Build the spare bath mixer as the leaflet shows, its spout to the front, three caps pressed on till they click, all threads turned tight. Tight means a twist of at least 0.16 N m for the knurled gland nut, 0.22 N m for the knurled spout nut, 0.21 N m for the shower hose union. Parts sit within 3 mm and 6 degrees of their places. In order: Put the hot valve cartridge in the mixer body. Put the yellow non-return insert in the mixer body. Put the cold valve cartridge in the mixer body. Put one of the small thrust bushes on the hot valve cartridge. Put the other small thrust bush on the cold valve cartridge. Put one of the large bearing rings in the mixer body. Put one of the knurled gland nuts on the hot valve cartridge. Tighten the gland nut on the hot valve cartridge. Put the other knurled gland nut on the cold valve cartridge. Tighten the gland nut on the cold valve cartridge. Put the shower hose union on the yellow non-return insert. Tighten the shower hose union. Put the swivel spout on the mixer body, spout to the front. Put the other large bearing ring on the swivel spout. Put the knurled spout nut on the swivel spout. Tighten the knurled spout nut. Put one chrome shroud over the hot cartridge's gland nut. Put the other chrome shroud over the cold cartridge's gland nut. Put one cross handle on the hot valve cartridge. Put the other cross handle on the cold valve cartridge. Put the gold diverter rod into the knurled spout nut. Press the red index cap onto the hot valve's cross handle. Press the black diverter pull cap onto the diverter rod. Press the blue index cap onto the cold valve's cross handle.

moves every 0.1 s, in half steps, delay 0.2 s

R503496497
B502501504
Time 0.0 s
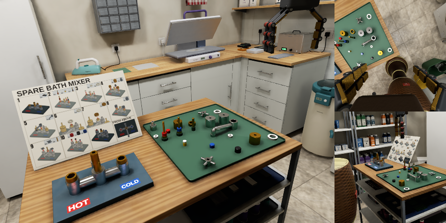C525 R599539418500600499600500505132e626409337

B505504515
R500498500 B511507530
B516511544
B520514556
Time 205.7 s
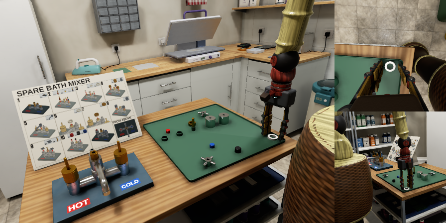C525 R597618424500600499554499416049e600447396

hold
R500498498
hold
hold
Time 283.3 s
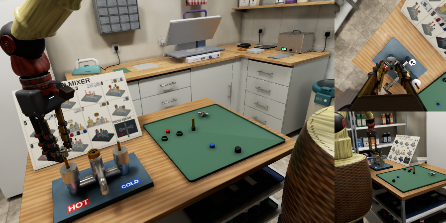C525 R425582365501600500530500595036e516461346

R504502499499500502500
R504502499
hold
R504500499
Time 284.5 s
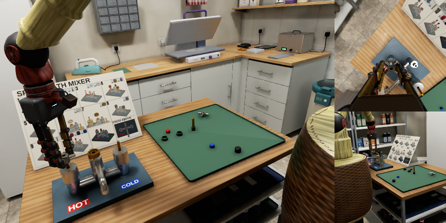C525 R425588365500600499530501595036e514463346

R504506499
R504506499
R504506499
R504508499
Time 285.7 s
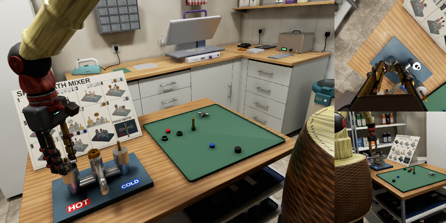C525 R425592365500600499530501595047e513466346

hold
hold
R502478500
R504460501
R510436508
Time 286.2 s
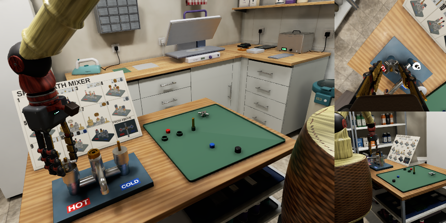C525 R425591365501600499530501595052e513465346

R522428515500498500500
R538434538500494500500
R559456558500492500500
R573482573500490500500
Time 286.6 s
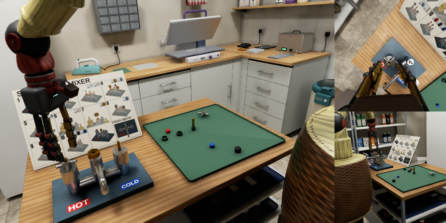C525 R429578369500600499528501596052e519456348

R579496580501488498500
R581510581501488498500
R579514580502490500500
R580518577500490500500
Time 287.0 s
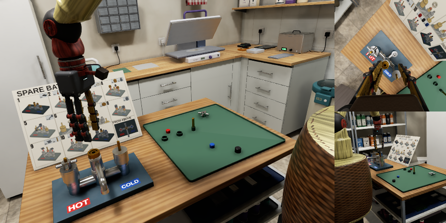C525 R444577385500600500520500598052e528449355

R579516580500488500500
R579516582501488498500
R581518579501490498500
R581518579502490500500
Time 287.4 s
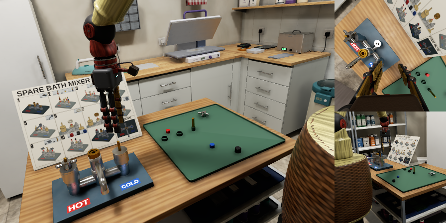C525 R461582401500600499512501599052e535447364

R581518579502488500500
R579516580502488500500
R579516580502490500500
R579516580502490500500
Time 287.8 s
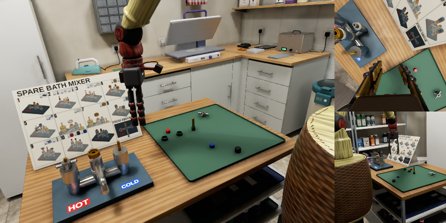C525 R477586418500600499504501600052e542446373

R581516579501488498500
R581518579501488498500
R579518580502490500500
R579518580502490500500
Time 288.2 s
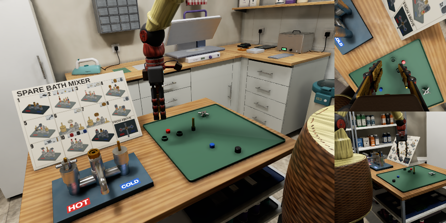C525 R493590435501600499495501600052e549448382

R581518579502490500500
R581518579500488500500
R579516580500488500500
R579516580502490500500
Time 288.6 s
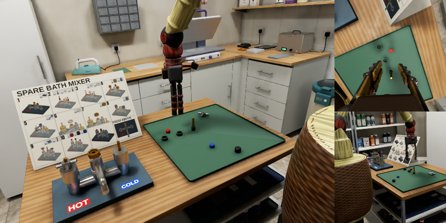C525 R510595451500600499488501599052e556451393

R580518577502490500500
R578520578502490500500
R576522576501490498500
R568524570502490500500
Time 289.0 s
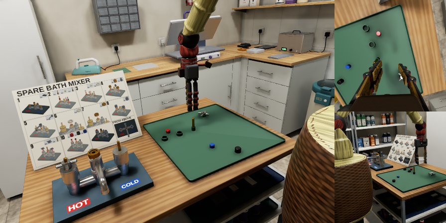C525 R526600468500600499480501598052e564456403

R557526556502492500500
R539524534
R521520518504498499500
R507510504
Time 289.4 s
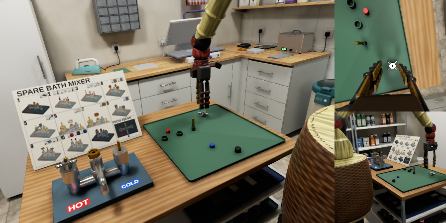C525 R538606480500600498474502597052e569463411

R502502500
hold
R500496498500500500500
hold
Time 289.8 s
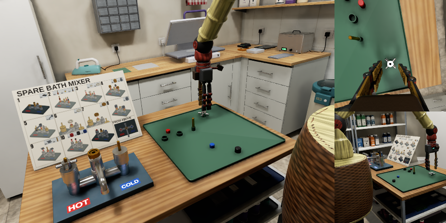C525 R539607481501600500474500597052e570464411

R501498498
R503508497
R505520495
R505534497498500500500
R504540499
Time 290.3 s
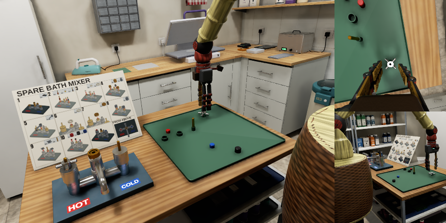C525 R539610481501600500474500597052e569466412

R502536500
R501524498500500502472
R501508498
hold
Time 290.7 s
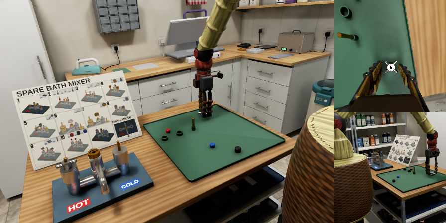C525 R539617481500600499474501597052e569471415

R501496498
hold
hold
hold
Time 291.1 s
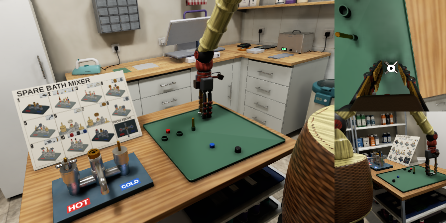C525 R539618480500600499474501597044e569471415

hold
hold
hold
hold
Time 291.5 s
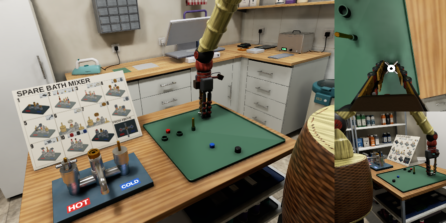C525 R539618481500600499474501597036e569471415

R500496498
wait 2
R501496498
hold
R501494498
R501482498
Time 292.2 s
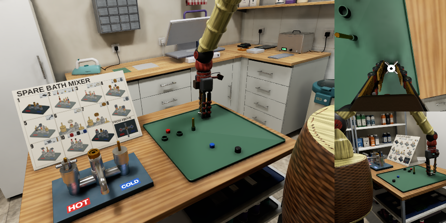C525 R539618480500600499474501597036e569471415

R499468496
R490446484502502500500
R477434464500504500500
R458432444500508500500
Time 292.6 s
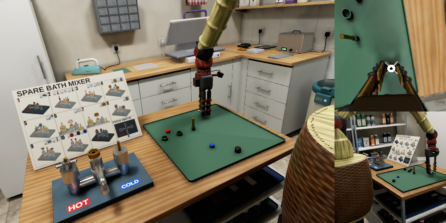C525 R538613479500600499474501597036e569467412

R443442427498512499500
R435456419498512499500
R435466417498512500500
R434474415498514500500
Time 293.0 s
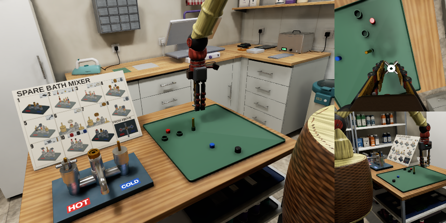C525 R527601466500600500481500598036e564455402

R434474415498514500500
R434474415498514500500
R434474415498514500500
R434474415498514500500
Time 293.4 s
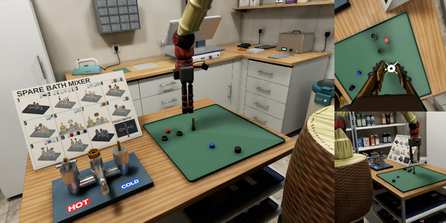C525 R513596449501600500491500600036e557449391

R436474414498514500500
R436476414499514502500
R436476414499514502500
R436476414498514500500
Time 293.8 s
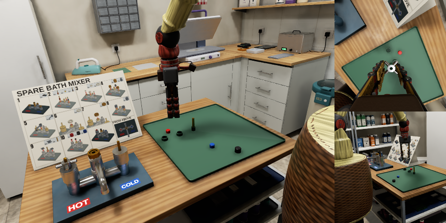C525 R499591431501600500502500600036e551445381

R434474415498514500500
R432472415498514500500
R435472417500512502500
R435474417500512502500
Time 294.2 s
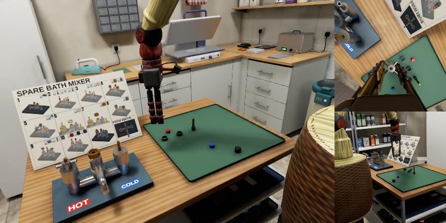C525 R484587414501600500512500599036e545443370

R436476414498514500500
R434476415498514500500
R437478418498514500500
R443484427499512502500
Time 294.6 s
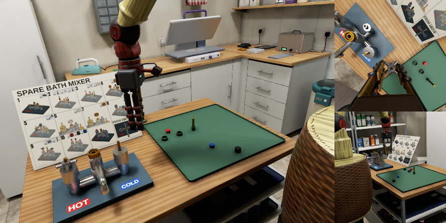C525 R470582396501600500522500598036e540442361

R455490439499510502500
R471500456
R483504473498504500500
hold
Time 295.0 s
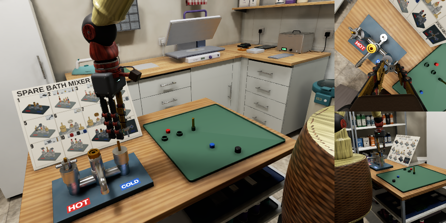C525 R459581383501600500528500596036e535443354

R500498498
R502496500500500502500
hold
hold
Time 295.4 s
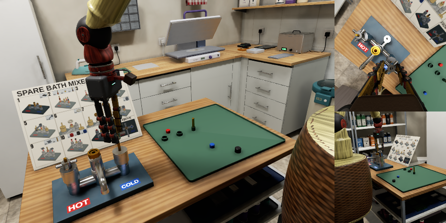C525 R458582382501600499530501595036e534444354

hold
hold
R504496501
hold
hold
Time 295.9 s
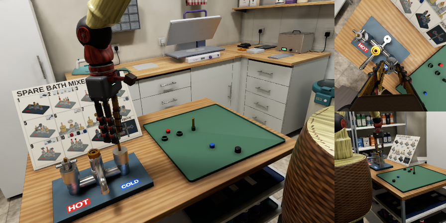C525 R458582382500600500530500595036e534444354

hold
R504496499
R504498499
R506500499
R505500497
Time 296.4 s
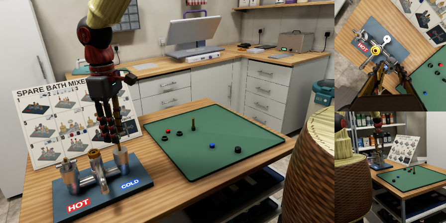C525 R458582382500600500530500595036e534444354

R503500497
R503502497
R504504499
R504502499
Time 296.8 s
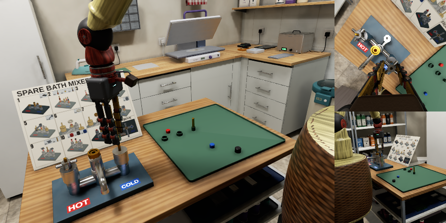C525 R458583382500600500530500595036e534444354

R502502500
R504502499
R504504499
R504504499
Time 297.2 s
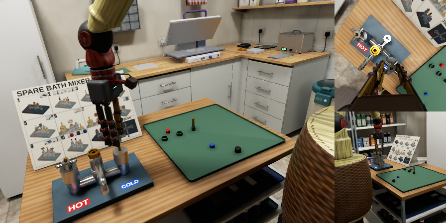C525 R458584382501600500530500595036e533445354

R502506500
R502506500
R502506500
R504504499
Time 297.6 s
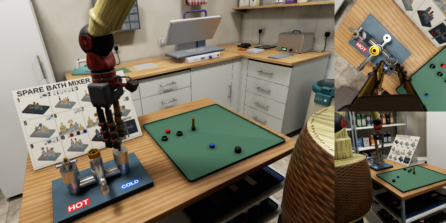C525 R458587382501600499530500595036e532446355

R504506499
R504506499
R502506500
R502506500
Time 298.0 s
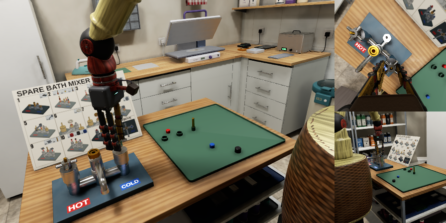C525 R459589382501600500530500595036e531447355

R504506499
R504506499
R504506499
R502506500
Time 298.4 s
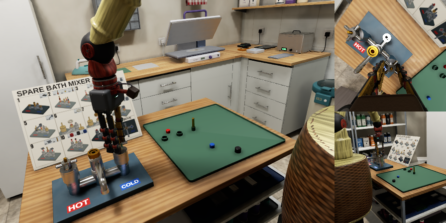C525 R459591382501600500530500595036e531449355

R502504500500500500516
R504496499
R504496499
hold
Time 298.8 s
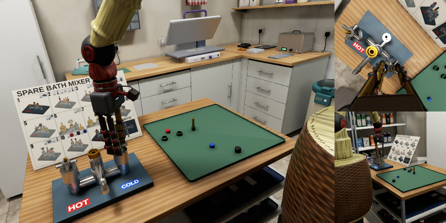C525 R459592382501600500530500595036e530449355

hold
hold
hold
R502492500500500500470
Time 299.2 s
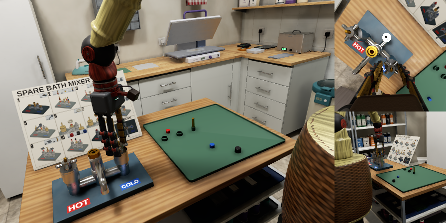C525 R459592382501600499530500595052e530449355

R502478500
R504462501
R512446505500502502500
R523440517500506500500
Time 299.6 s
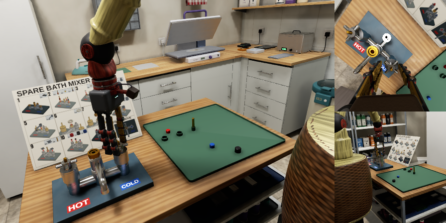C525 R458589382501600500530500595052e532447355

R540450540500512500500
R560472562500518500500
R574498577500522498500
R577510582500524498500
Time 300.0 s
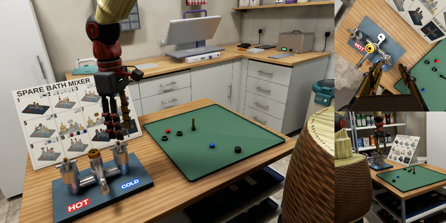C525 R466580389500600500537500593052e539440357

R579520582500524500500
R579522580502524500500
R580524577502524500500
R579524580502522500500
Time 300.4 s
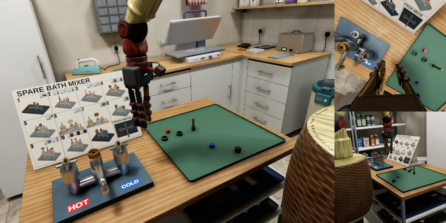C525 R482584407500600499553501585022e546440366

R579526580502522500500
R579528580501524498500
R579526580500524498500
R577526582500524500500
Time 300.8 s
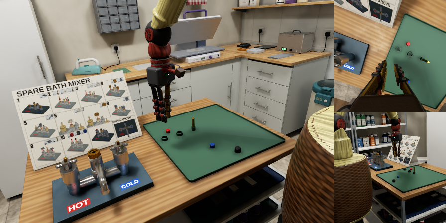C525 R498590423500600499566501575022e552442376

R577526580502524500500
R576526576502524500500
R568524570502520500500
R558522560502516500500
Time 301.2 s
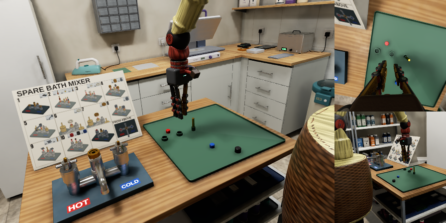C525 R514596440500600498578501562022e558446387

R540520540502512500500
R524514525502508500500
R513506509
R506500501
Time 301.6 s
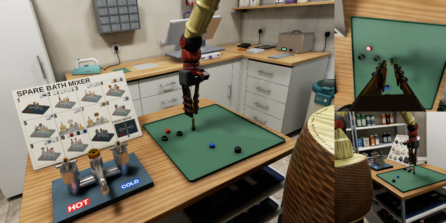C525 R523600449499600499584501555022e562450394

hold
hold
R504506499
R504516499502502500500
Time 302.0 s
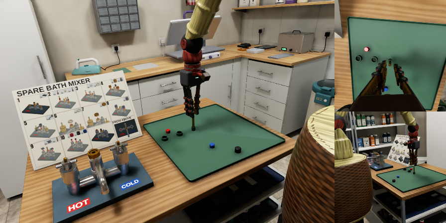C525 R523601449500600499584501554022e562450394

R504526499
R502528500
R501524498
R502514500500500500478
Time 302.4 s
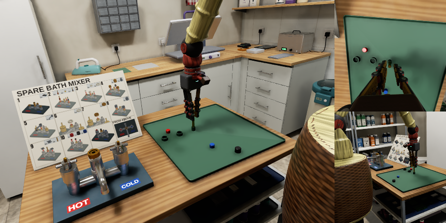C525 R523606450500600500584500554022e560454396

R502504500
R504500499
hold
hold
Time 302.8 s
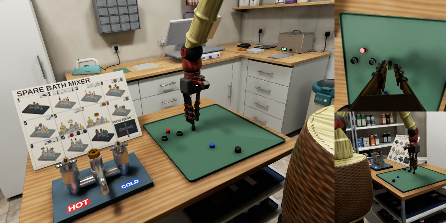C525 R523609449500600500584500554022e560455396

hold
hold
hold
hold
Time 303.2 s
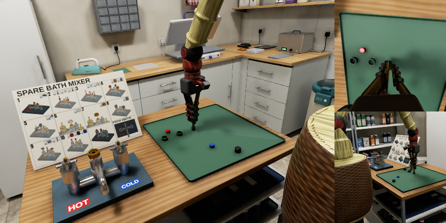C525 R523609449500600500584500554007e560455397

R502484500
R502470500
R502458500
R499456494
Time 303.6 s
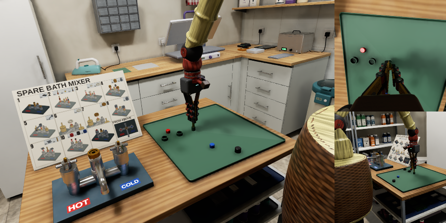C525 R523606450500600500584500554006e560454396

R483456479
R464458463
R446458445
R435458433500502500500
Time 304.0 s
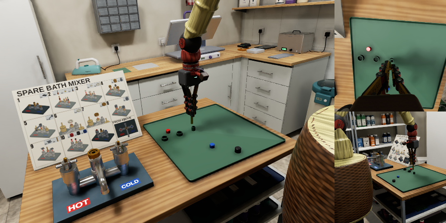C525 R519598446500600500584500554006e560448391

R429462427498504500500
R427464427
R427466429498502500500
R428466431
